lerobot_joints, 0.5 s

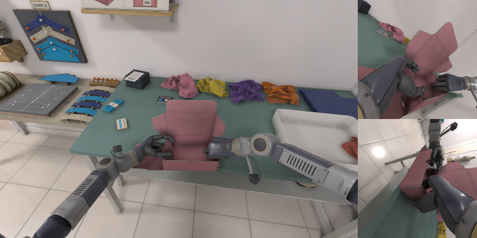R joints 40 72 -102 78 101 -33 -81, 570 -73 827, 51 6 -86, -10 99 1, 11, tips 13 35 123, 23 61 125, 6 60 124, -10 45 57, -22 43 51. L joints 63 33 -82 68 136 -43 -27, 551 111 866, 7 -99 -11, -99 -6 -10, 49, tips 19 -16 125, 24 -79 125, 8 -80 125, -10 -41 65, -21 -40 58. Torso joints 552. Base. Head 8 42. Camera 113 12 1421, 74 10 -67, 14 -99 0
{"right_j1.pos": 40.0, "right_j2.pos": 71.7, "right_j3.pos": -102.0, "right_j4.pos": 78.4, "right_j5.pos": 101.1, "right_j6.pos": -32.5, "right_j7.pos": -81.2, "right_grip.pos": 11, "right_thumb_x.pos": 13.0, "right_thumb_y.pos": 34.8, "right_thumb_z.pos": 122.9, "right_index_x.pos": 22.8, "right_index_y.pos": 61.0, "right_index_z.pos": 125.0, "right_middle_x.pos": 5.9, "right_middle_y.pos": 60.1, "right_middle_z.pos": 123.7, "right_ring_x.pos": -10.3, "right_ring_y.pos": 44.7, "right_ring_z.pos": 57.4, "right_little_x.pos": -22.2, "right_little_y.pos": 42.7, "right_little_z.pos": 51.0, "left_j1.pos": 63.4, "left_j2.pos": 32.9, "left_j3.pos": -81.8, "left_j4.pos": 68.4, "left_j5.pos": 136.3, "left_j6.pos": -42.7, "left_j7.pos": -27.2, "left_grip.pos": 51, "left_thumb_x.pos": 18.6, "left_thumb_y.pos": -15.6, "left_thumb_z.pos": 124.6, "left_index_x.pos": 23.8, "left_index_y.pos": -79.2, "left_index_z.pos": 125.5, "left_middle_x.pos": 8.1, "left_middle_y.pos": -80.2, "left_middle_z.pos": 125.3, "left_ring_x.pos": -9.8, "left_ring_y.pos": -40.8, "left_ring_z.pos": 65.0, "left_little_x.pos": -20.9, "left_little_y.pos": -39.7, "left_little_z.pos": 58.3, "t1.pos": 552.2, "forward.pos": 0.0, "left.pos": 0.0, "turn_left.pos": 0.0, "pan.pos": 8.0, "tilt.pos": 41.9}

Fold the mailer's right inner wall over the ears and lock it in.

{"right_j1.pos": 40.0, "right_j2.pos": 73.1, "right_j3.pos": -102.3, "right_j4.pos": 78.9, "right_j5.pos": 102.3, "right_j6.pos": -32.7, "right_j7.pos": -80.7, "right_grip.pos": 18, "right_thumb_x.pos": 12.7, "right_thumb_y.pos": 33.3, "right_thumb_z.pos": 121.6, "right_index_x.pos": 23.4, "right_index_y.pos": 64.8, "right_index_z.pos": 125.0, "right_middle_x.pos": 6.3, "right_middle_y.pos": 64.0, "right_middle_z.pos": 123.3, "right_ring_x.pos": -9.4, "right_ring_y.pos": 43.3, "right_ring_z.pos": 56.2, "right_little_x.pos": -21.8, "right_little_y.pos": 42.3, "right_little_z.pos": 51.0, "left_j1.pos": 63.2, "left_j2.pos": 32.8, "left_j3.pos": -81.8, "left_j4.pos": 67.9, "left_j5.pos": 136.2, "left_j6.pos": -42.7, "left_j7.pos": -27.1, "left_grip.pos": 52, "left_thumb_x.pos": 14.8, "left_thumb_y.pos": -14.6, "left_thumb_z.pos": 124.5, "left_index_x.pos": 23.7, "left_index_y.pos": -78.6, "left_index_z.pos": 125.5, "left_middle_x.pos": 6.6, "left_middle_y.pos": -79.1, "left_middle_z.pos": 125.1, "left_ring_x.pos": -9.9, "left_ring_y.pos": -40.8, "left_ring_z.pos": 65.2, "left_little_x.pos": -20.6, "left_little_y.pos": -39.7, "left_little_z.pos": 58.3, "t1.pos": 551.7, "forward.pos": 0.1, "left.pos": 0.0, "turn_left.pos": 0.0, "pan.pos": 8.0, "tilt.pos": 41.9}
